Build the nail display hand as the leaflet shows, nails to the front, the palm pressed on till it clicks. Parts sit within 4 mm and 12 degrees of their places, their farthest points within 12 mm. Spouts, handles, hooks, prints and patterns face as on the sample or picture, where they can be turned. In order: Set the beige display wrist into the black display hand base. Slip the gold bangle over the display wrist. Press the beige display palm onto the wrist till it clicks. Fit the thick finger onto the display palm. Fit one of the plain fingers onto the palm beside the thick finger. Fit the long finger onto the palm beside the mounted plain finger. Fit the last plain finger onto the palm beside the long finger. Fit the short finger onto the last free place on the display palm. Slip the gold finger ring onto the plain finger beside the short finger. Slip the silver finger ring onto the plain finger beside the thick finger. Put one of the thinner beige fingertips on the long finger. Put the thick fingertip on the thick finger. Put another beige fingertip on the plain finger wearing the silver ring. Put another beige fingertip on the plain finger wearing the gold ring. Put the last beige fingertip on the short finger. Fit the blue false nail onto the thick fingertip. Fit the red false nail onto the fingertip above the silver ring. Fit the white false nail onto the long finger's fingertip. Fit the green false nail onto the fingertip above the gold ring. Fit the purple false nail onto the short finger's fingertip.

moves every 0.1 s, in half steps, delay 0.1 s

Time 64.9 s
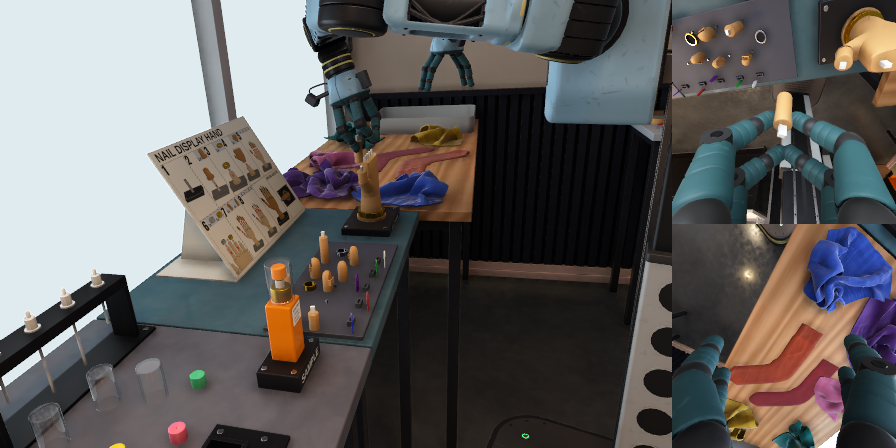C521 R576539613500600500404500472112t519434631i519566631m481566631r481434631e649498594 L513550498531594484539504592010t518512630i519486631m481496627r481505627e509490431

L520502613500430500500
L515518604500442500500
L508528580500462500500t500473485i500542468e518512565
L504530554
L501520526502492502500
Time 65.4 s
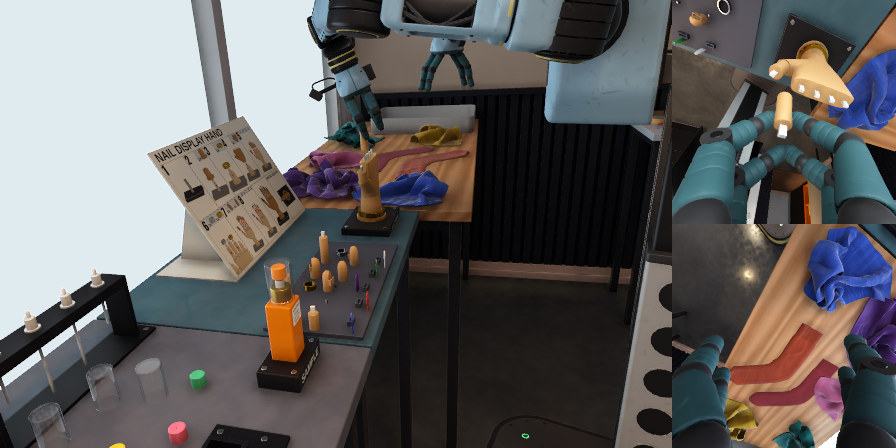C521 R576539613500600500404500472112t519434631i519566631m481566631r481434631e649498594 L517550522535594498491505599010t518512630i519486631m481496627r481505627e512491447

hold
hold
hold
hold
L500502496500502500500
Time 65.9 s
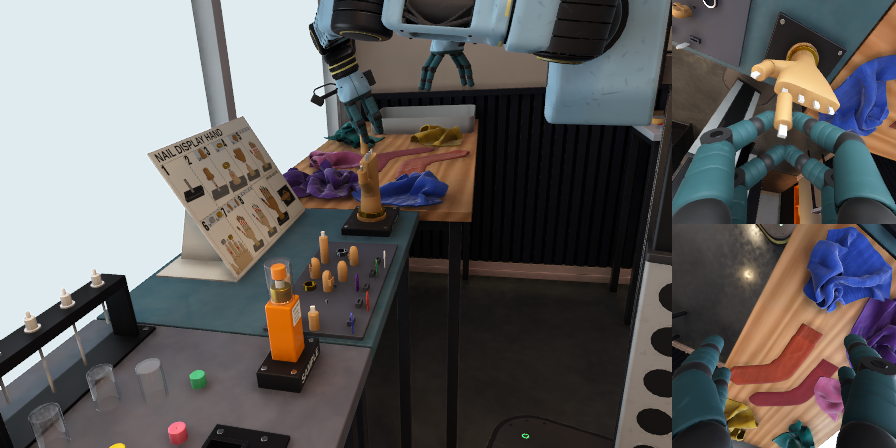C521 R576539613500600500404500472112t519434631i519566631m481566631r481434631e649498594 L517553525534594500487505599010t518512630i519486631m481496627r481505627e513492450

L502506496500504500500
L502510496
L502514496
L502516496t501474486i500541469m500530477
L502518496
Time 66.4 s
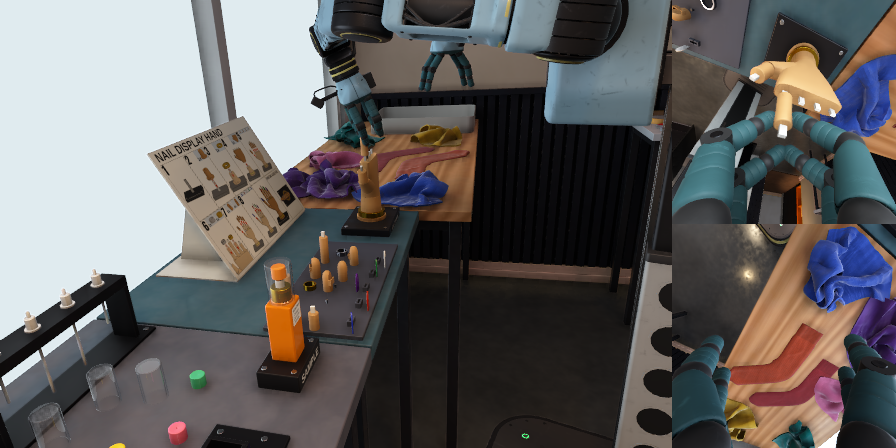C521 R576539613500600500404500472112t519434631i519566631m481566631r481434631e649498594 L517554525534594499489505599010t518512630i519486631m481496627r481505627e513492450

hold
hold
hold
L498508496
L500514496
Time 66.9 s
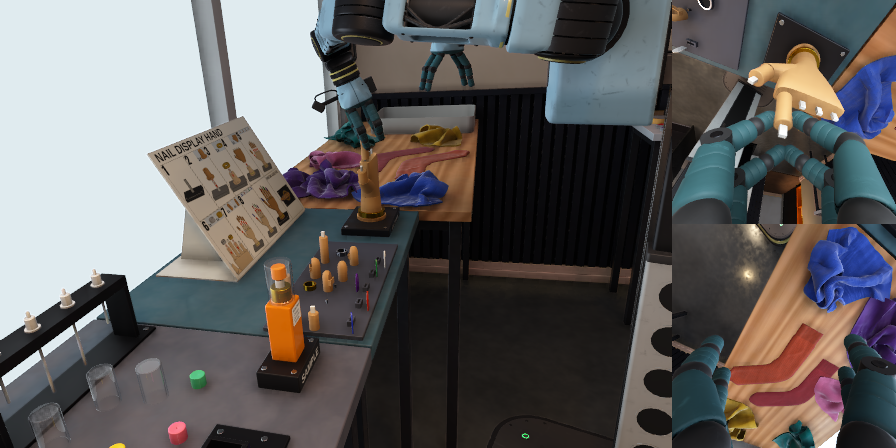C521 R576539613500600500404500472112t519434631i519566631m481566631r481434631e649498594 L518556525534594499489505599010t519512630i519486631m481496627r481505627e513493451

L500518496
L500518498
hold
hold
Li500542468m500531476
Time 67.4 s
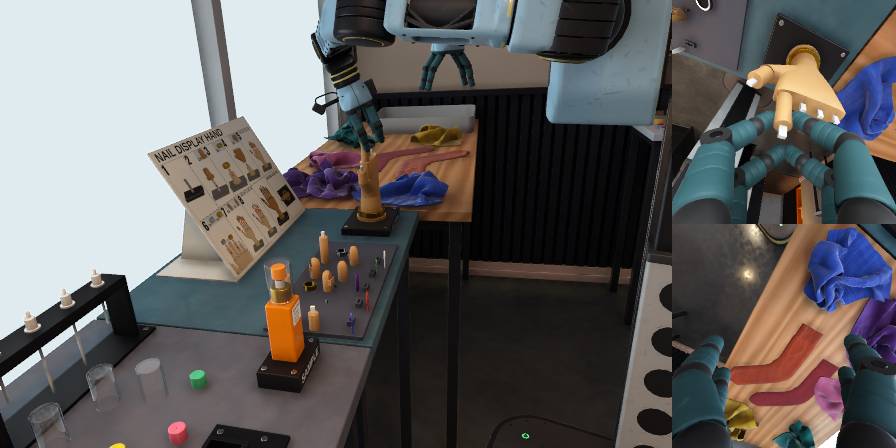C521 R577539613500600500404500472112t519434631i519566631m481566631r481434631e649498594 L518557525534594500489504599009t519512630i519486630m481496627r481505627e513494451

Lt500472484i500541470
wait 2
L498508496
L500504496t500478488i500534479m500525482r500475483
L500502496t500492497i500513495m500509495r500491495
Lt500501500i500499500m500499500r500501500
Lt500503500i500497500m500497500r500503500
